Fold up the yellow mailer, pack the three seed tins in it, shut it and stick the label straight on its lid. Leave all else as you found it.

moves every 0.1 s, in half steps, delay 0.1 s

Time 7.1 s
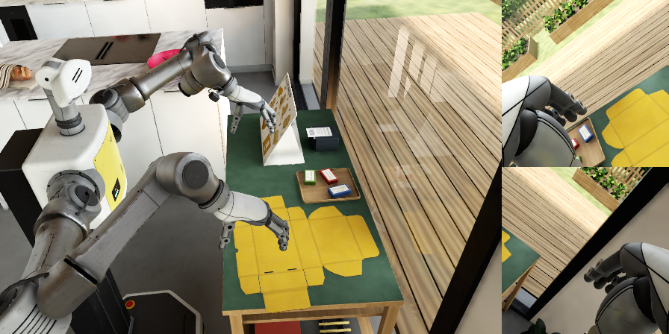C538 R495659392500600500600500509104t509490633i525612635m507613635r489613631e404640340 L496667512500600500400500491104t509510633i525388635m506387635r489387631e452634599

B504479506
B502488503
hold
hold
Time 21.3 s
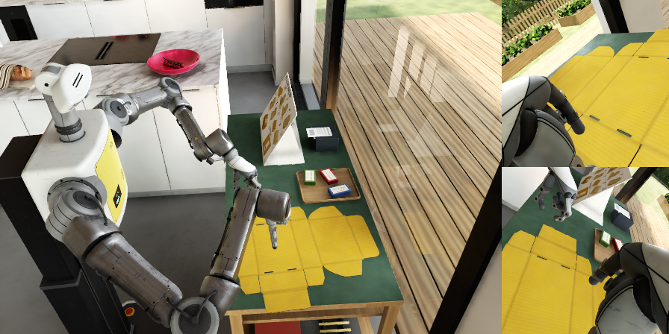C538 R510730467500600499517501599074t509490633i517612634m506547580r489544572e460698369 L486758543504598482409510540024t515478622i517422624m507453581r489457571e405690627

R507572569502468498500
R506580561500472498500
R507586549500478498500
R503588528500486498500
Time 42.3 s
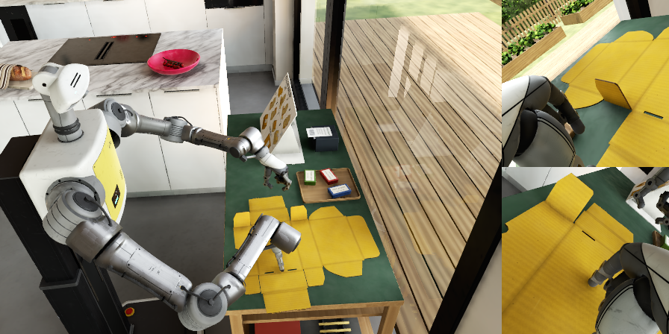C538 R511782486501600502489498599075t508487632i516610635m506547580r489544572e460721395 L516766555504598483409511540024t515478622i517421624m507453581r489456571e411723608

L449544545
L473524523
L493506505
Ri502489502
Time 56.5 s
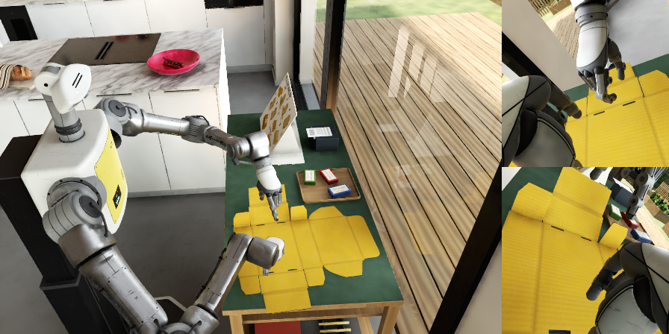C538 R504770466498600508537493593028t514519622i517579623m506547580r489544572e443724371 L506747509499600494460505591074t509511633i516388634m507453581r489456571e435716595

R483504470504524502500t500505500i501495499m500500499r500500499 L507508489506532499500
R483506470504524502500t500514498i502485496m500500497r500500497 L507514489504530498500
R485508470504524502500t500501500i500501501m500499500r500499500 L507532491504526498500
R483508470504524500500m500500501r500500501 L505554492504522498500
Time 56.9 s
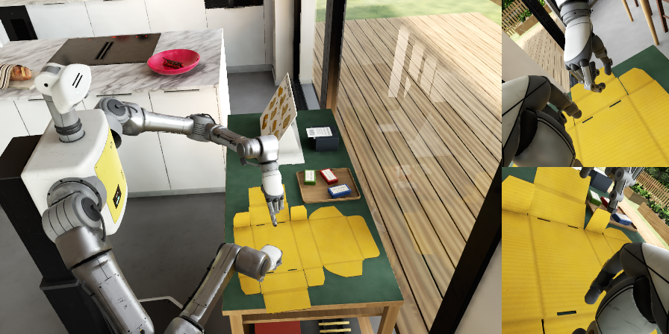C538 R502771460498599511551492585018t516526622i518572622m506547579r489544570e434728367 L507749507500600498479502598073t509510633i516388634m507453581r489456571e441712591

R483506470504526500500m500500502 L500576496
R483508470504526502500 L498586500500504500500
R485508470504524502500t500499500 L498590502
R483508472502524502500 L498588502
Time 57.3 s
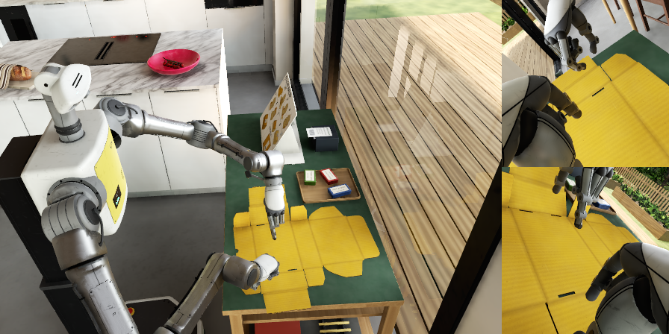C538 R498773453499599516568490572023t515523622i517578624m506547580r489544571e423733364 L508767506499600500490500599073t509510633i516388634m507453581r489456571e441716587

R483506470502526502500 L498576502
R485506472504524502500 L498556500
R490504483502514500500 L498542500
L498532500
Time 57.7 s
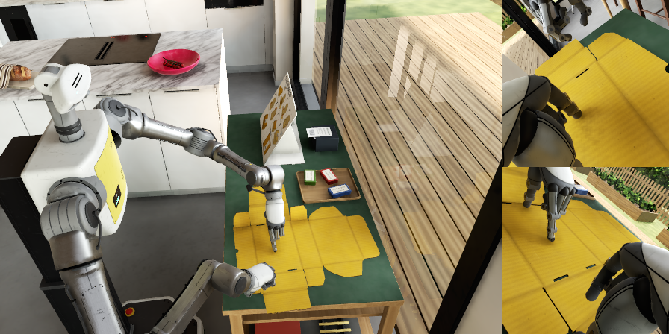C538 R495774447500598518580489559024t515523622i517579624m506547580r489544571e412737363 L509782506499600500490500599074t509511633i516388634m507453581r489456571e439722582

L496526502
L498526504
Lt500497501i501499500
hold
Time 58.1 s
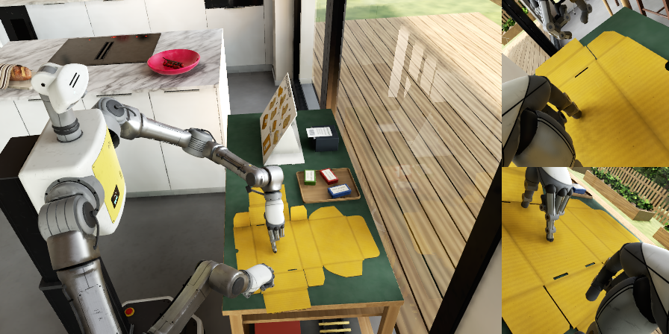C538 R495774447500598518580489558024t515523622i517579624m506547580r489544571e411738363 L509782506501600499490501599075t508512632i516388634m507453581r489456571e439723582

hold
hold
R502500502 Lt501496501
R504500504
Li501499499
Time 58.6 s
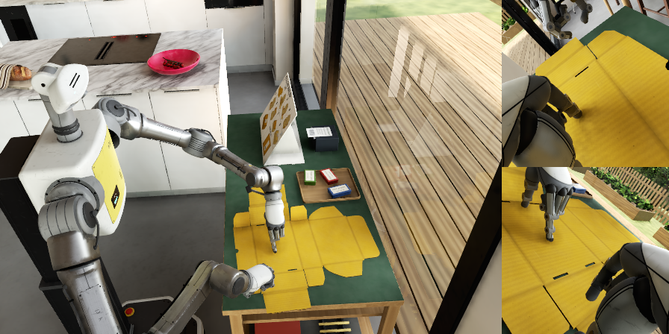C538 R495774447500598518580489559024t515523622i517579624m506547580r489544571e412738363 L509782506501600499489501599075t509512632i516388634m507453581r489456571e439723582

R502500502 Lt501495502
hold
Lt501494502
hold
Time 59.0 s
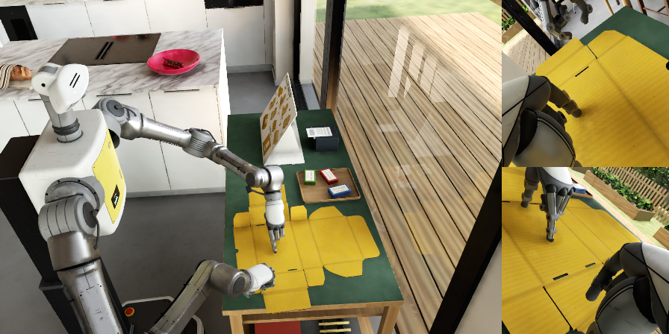C538 R495775447500598518580489559024t515523622i517579624m506547580r489544571e412738364 L509782506501600499489501599075t509512632i517387633m507453581r489456571e439723582

Lt501494502i500502501
Li500504502
Lt501494502i500506502
Lt501493502i500508502
R502512502 Li500509502
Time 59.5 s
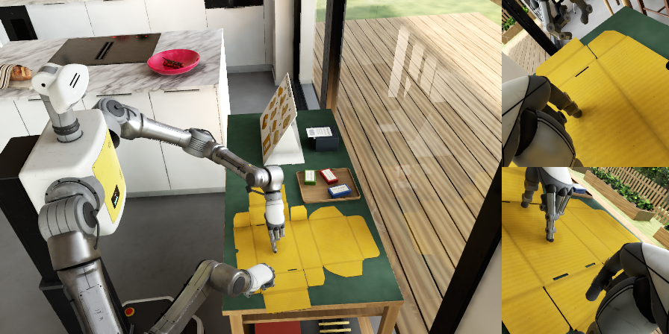C538 R495775447500598518580489559024t515523622i517579624m506547580r489544571e412738364 L509782506501600499489501599075t509512633i517388634m507453581r489456571e439723582

R502534504 Li500510502
R499546506 Li500511503
R499544506 Lt501491503i501512503
R499530510 Li501514504
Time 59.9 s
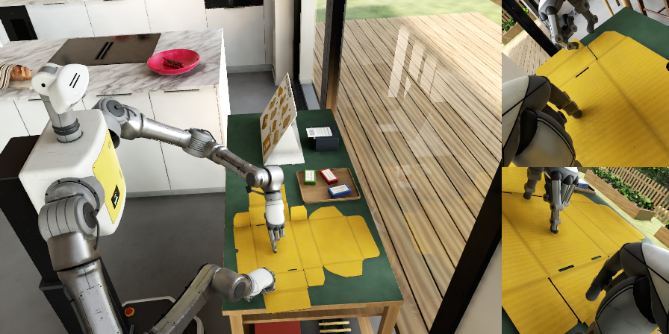C538 R495782448500598518580489559024t515523622i517579624m506547580r489544571e411740365 L509782505501600499490501599075t508513632i516389634m507453581r489456571e439723582

R498512518 Lt502490503i501513503
R497502524
R498502520 Lt502489503
R496500518
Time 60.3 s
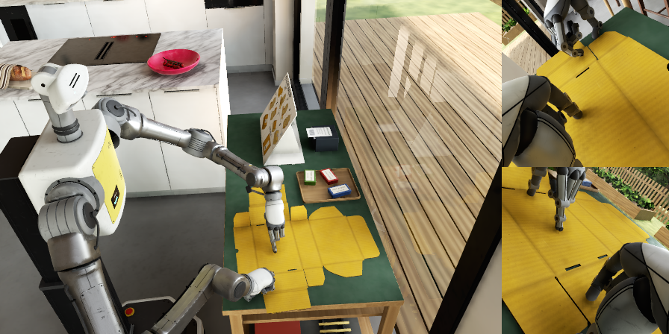C538 R495784451501598517580489559026t515520622i517579624m506547580r489544571e410742368 L509782505501600498490502599075t508513632i517390635m507453581r489456571e439723582

hold
R497496512t501504500 Lt502487504
R497490510t501506500 Lt502486504
R497484510t501507500 Lt502485504
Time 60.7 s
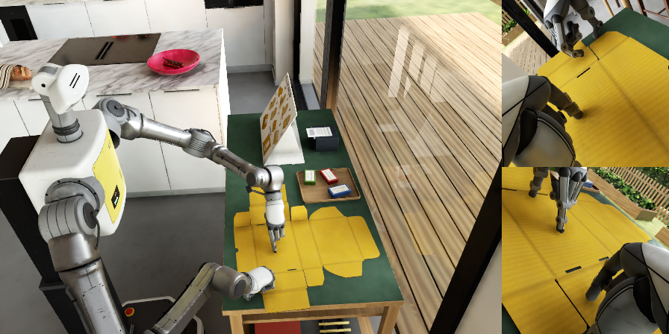C538 R495783451500599517580489559028t514518623i517579624m506547580r489544571e411742369 L509782505501600498490502599075t508513632i517390635m507453581r489456571e438723582

R497478512t502508499
R497474514t502509499 Lt502485504i499512502
R496472518t502510498 Lt502484504
R498472522t502510498
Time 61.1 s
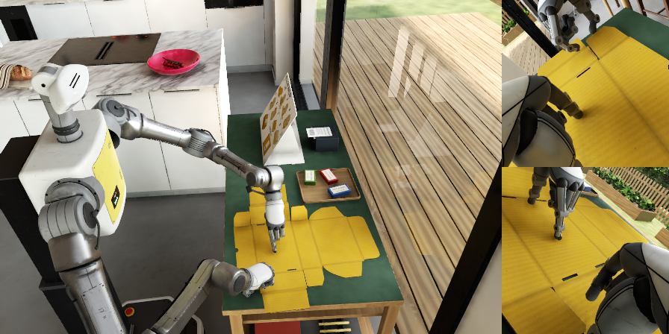C538 R495779452500599517580489559028t514519623i517579624m506547580r489544571e412741368 L509782506501600498490502599075t508513632i517390635m507453581r489456571e438723582

R497472524t502511498 Lt502483505i499512503
R497474528
R497478530t502512499
R499488512506502497500t502512499 Lt502483505
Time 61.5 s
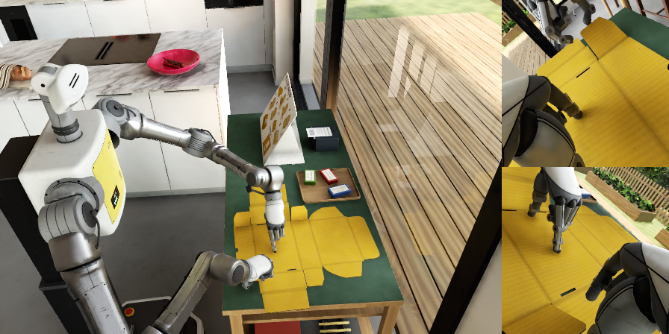C538 R495773455500599517580489559027t515519622i517579624m506547580r489544571e415741369 L509782506501600498490502600074t509512632i517390635m507453581r489456571e439723582

R501498474513502491500t502512499
R503528454516502486500t502511499 L496526502t502483505
R502566458518502484500t500499501
R502570478514502485500t499493501
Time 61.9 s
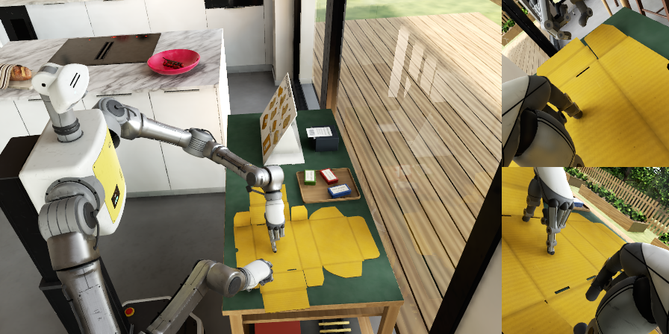C538 R495773452506597524579481558015t517531621i517579624m506547580r489544571e409741366 L509782506501600499490501600073t509511633i517389635m507453581r489456571e439723582

R500540500507500493500t499492501 Lt503483504
R498512520502500496500
R497498532502500498500 Lt503483503
R497490532500500500500
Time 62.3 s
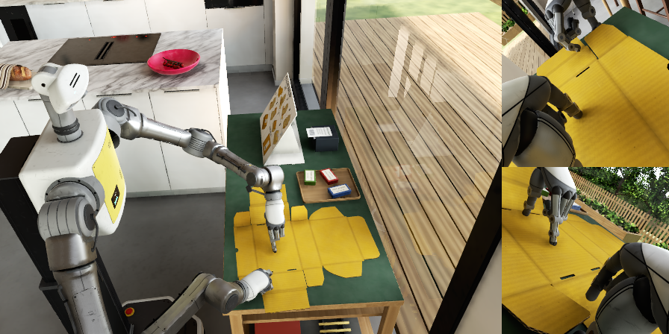C538 R495782451512595530578472556023t515524622i517579624m506547580r489544571e401744367 L509782506501600499490501600074t509511633i517389635m507453581r489456571e439723582

R499478526493500505500 Li499513502
R501464526489502511500
R500454538484500516500 Lt503482504
R498454554482500518500
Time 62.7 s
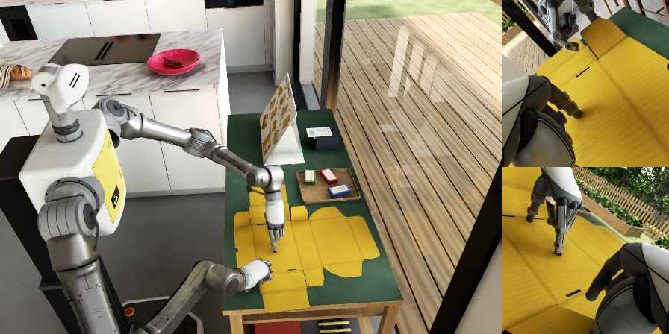C538 R494777457507596525580479557024t515523622i517579624m506547580r489544571e405745371 L509782506501600499490501600075t509512632i517389634m507453581r489456571e439723582

R497464568480500520500 Lt503481505
R496482578482500518500 Lt503480505
R494502580487500513500
R492520574
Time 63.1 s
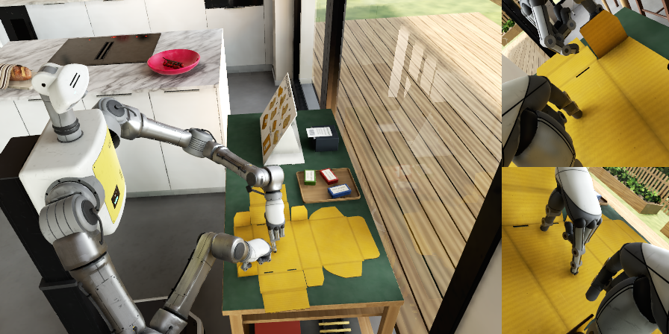C538 R493771469496599514581495558024t515522622i517579624m506547580r489544571e421746382 L509782506501600499490501600074t509511633i517389634m507453581r489456571e439723582

R494534562502500498500 Li498513503
R495540546507500495500 Lt503481504
R497538528507500493500
R498532516505500494500 Lt503481504
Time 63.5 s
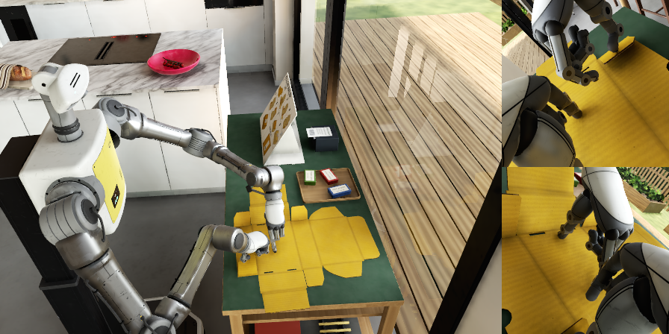C538 R492778484496599514581496558024t515522622i517579624m506547580r489544571e423750393 L509782506501600499491501600073t509511633i516389634m507453581r489456571e439723582

R499522508
R499490506502500498500
R499446508t500500501
R504414504t500500501
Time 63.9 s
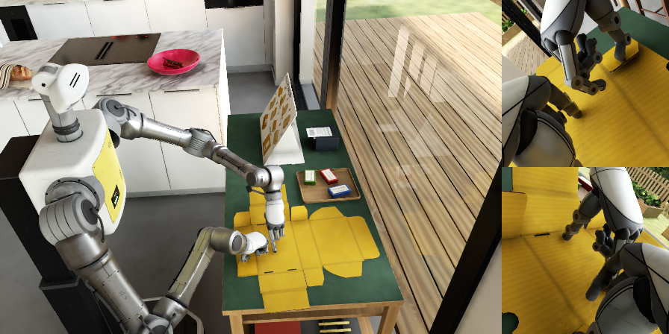C538 R491780486498599515581493558024t515523622i517579624m506547580r489544571e420751395 L509782506501600499491501600073t509511633i516389634m507453581r489456571e439723582

R507404491 Lt503480504
R519418468
R538444442
R552472425502498498500 Li499514503
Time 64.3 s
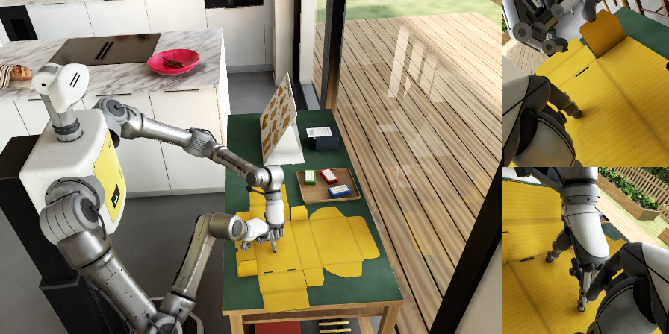C538 R493762484498599516581492558024t515523623i517579624m506547580r489544571e428748394 L509782506501600499491501600073t509510633i516388634m507453581r489456571e439723581

R559488418
R561496416502500498500
R563500418
R566506429502500498500
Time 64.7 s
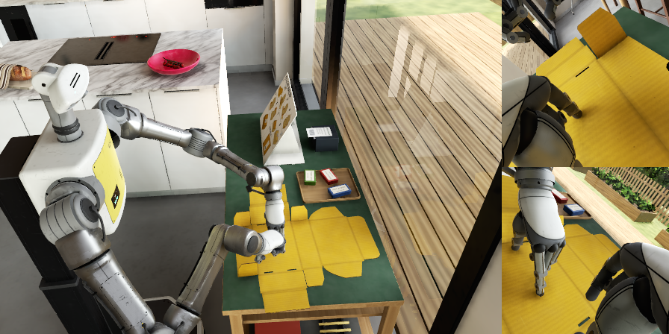C538 R506758465499599517580490559024t515523623i517579624m506547580r489544571e431741382 L509782506501600499491501600073t509510633i516389634m507453581r489456571e439723582

R577516442
R585528461
R590536481
R591542494
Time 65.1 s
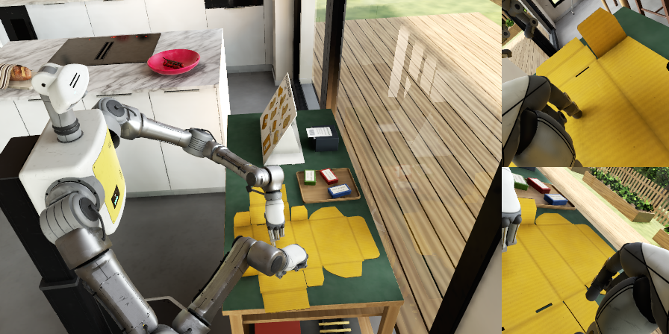C538 R521761454500598518580490559024t515523623i517579624m506547580r489544571e435735376 L509782506501600499491501600073t509510633i516389634m507453581r489456571e439723582

R591544498
R587542497500502498500
R583540499
R562532501
